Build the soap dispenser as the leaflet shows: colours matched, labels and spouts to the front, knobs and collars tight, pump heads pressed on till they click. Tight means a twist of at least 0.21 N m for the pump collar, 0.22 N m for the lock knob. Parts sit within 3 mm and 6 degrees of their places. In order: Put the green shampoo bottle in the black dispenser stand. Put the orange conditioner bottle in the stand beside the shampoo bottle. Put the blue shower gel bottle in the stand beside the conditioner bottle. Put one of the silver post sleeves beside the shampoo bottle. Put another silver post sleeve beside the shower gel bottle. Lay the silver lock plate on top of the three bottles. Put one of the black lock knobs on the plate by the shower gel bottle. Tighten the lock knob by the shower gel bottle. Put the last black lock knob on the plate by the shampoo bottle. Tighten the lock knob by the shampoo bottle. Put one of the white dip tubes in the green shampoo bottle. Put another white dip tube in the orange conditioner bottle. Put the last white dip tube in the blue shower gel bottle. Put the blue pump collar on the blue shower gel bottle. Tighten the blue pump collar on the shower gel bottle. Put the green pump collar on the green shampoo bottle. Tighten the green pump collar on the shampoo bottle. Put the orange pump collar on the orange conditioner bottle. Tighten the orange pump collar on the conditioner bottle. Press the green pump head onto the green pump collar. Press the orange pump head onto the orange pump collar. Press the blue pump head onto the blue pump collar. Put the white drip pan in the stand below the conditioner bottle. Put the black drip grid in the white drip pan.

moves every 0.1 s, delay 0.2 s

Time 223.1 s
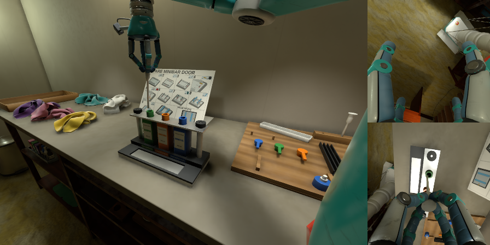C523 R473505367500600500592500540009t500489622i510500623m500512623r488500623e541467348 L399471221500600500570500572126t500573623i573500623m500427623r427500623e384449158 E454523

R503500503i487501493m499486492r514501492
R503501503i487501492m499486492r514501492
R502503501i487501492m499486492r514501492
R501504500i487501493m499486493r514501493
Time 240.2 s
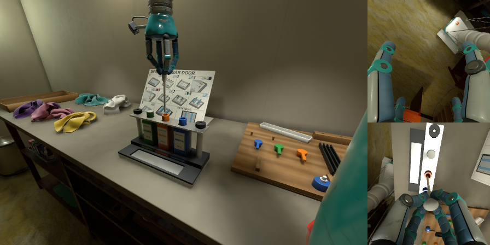C523 R487506360500600500592500540009t500491624i513500624m500513624r491500623e556439343 L399471221500600500570500572126t500573623i573500623m500427623r427500623e384450158 E454523

R500504499i486501493m502487493r507501496
R500504499i487501493m502487493r507501496
R501504499i487501493m502486493r507501496
R501503499i487501493m502486493r507501496
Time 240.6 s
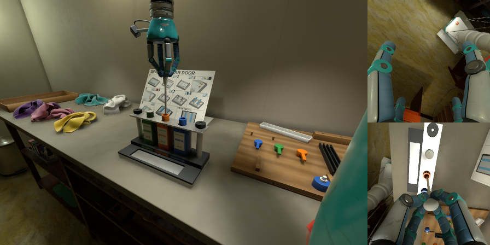C523 R487508360500600500592500540009t500491624i513500624m500513624r491500623e556440343 L399471221500600500570500572126t500573623i573500623m500427623r427500623e384450158 E454523

R501501500t501507496i487501493m502487493r507501496
Rt501507496i487501493m502487493r507501496
Ri487501493m502487493r507501496
Rt501507497i487501494m502487494r507501497
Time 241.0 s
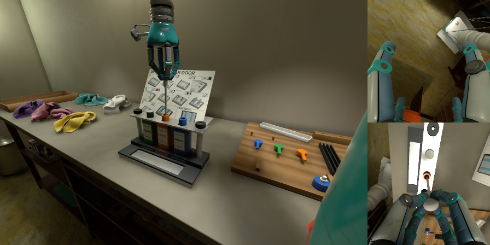C523 R487510360500600500592500540009t500491624i513500624m500513624r491500623e556441343 L399471221500600500570500572126t500573623i573500623m500427623r427500623e384450158 E454523

R500501499t501507497i487501494m502487494r507501497
R500510498t501507497i487501493m502486493r507501497
R500521497i486501493m502485493r507501497
R500532496i486501493m502485493r507501497e494509503
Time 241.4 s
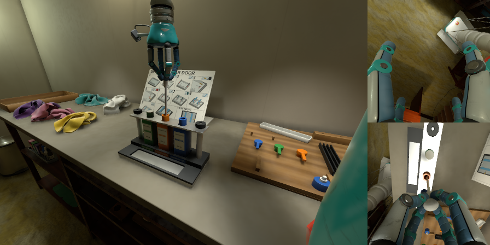C523 R487510361500600500592500540009t500491624i513500624m500513624r490500623e556441343 L399471221500600500570500572126t500573623i573500623m500427623r427500623e384450158 E454523

R499537496t501507496i486501493m502486493r507501496
R499535496t501507496i487501493m502486493r507501496
R500529497t501507496i487501493m502486493r507501496
R501520499t501507497i487501493m502486493r507501497
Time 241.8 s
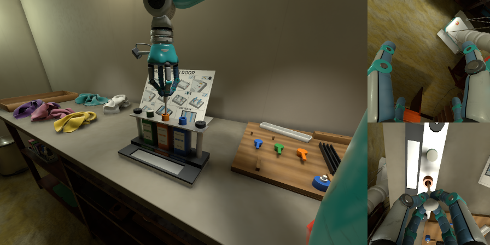C523 R487523359501600500592499540009t500491624i513500624m500513624r490500623e553445345 L399471221500600500570500572126t500573623i573500623m500427623r427500623e384450158 E454523

R501512499t501507497i487501493m502486493r507502497
R500508499t501507497i487501494m502486493r507502497
R500507499t501507496i487501493m502486493r507502496
R501503500t501507496i487502493m502486493r507502496
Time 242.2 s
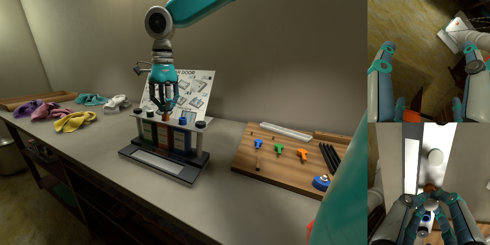C523 R486533359500600500592500540009t500491624i513500624m500513624r490500623e551449346 L399471221500600500570500572126t500573623i573500623m500427623r427500623e384450158 E454523

Rt501507496i486502493m502486493r507502496
R501499499t501508496i486502493m502485492r508502496
Rt501507497i487502494m502487493r507502497
Rt500505498i491501496m502490496r505501498
R501500500t500501499i497500499m501497499r501500499
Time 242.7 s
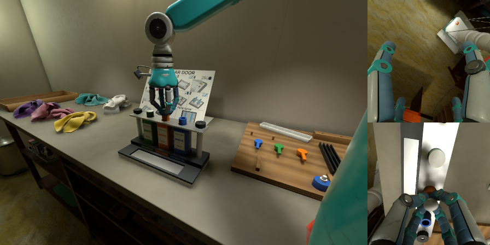C523 R486536358500600500592500540009t500491624i513500624m500513624r491500623e551451347 L399471221500600500570500572126t500573623i573500623m500427623r427500623e384450158 E454523

R501501500t500499500i501500500m500501500r499500500
R501502499t500498500i502500500m500502500r498500500
R501503499t500497500i503500500m500504500r497500500
R501504500t500495499i505500500m500505500r495500500
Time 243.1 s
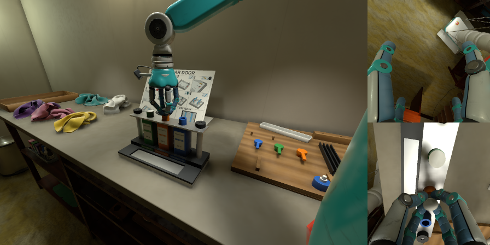C523 R486536359500600500592500540011t500489624i514500624m500513624r490500623e551451347 L399471221500600500570500572126t500573623i573500623m500427623r427500623e384450158 E454523

Rt500488499i514500500m500514500r488500500
R501502499i516500500m500516500
R501498500i517500501m500512501
R501490500t500498500i512500501m500502500
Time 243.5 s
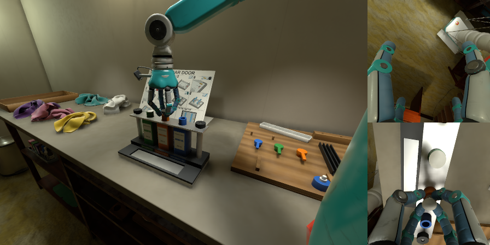C523 R486536359500600501592500540026t500480623i517500621m500520623r482500623e550451347 L399471221500600500570500572126t500573623i573500623m500427623r427500623e384450158 E454523

R501483499i499500501m500498500
R501487499i495500500m500497500
Ri494500500
R500498500
